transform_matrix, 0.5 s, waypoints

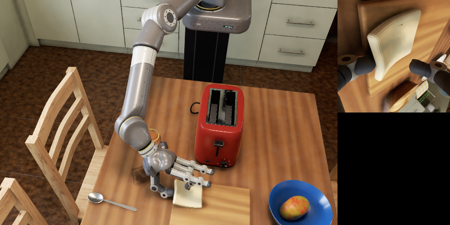R 850 -6 821, 28 64 -72, -7 76 65, 47, tips 0 -38 161, 30 121 161, 0 32 160, -30 121 161. Camera 1473 51 1849, -68 -11 -72, -16 99 0
matrix: -0.957 -0.074 0.281 0.850 0.128 0.760 0.637 -0.006 -0.261 0.646 -0.718 0.821; gripper: 0.047; thumb: 0.000 -0.038 0.161; index: 0.030 0.121 0.161; middle: 0.000 0.032 0.160; ring: -0.030 0.121 0.161

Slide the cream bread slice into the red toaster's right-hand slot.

matrix: -0.959 -0.069 0.276 0.850 0.152 0.698 0.700 0.002 -0.240 0.713 -0.658 0.830; gripper: 0.031; thumb: 0.000 -0.028 0.158; index: 0.030 0.123 0.159; middle: 0.000 0.024 0.159; ring: -0.030 0.123 0.159
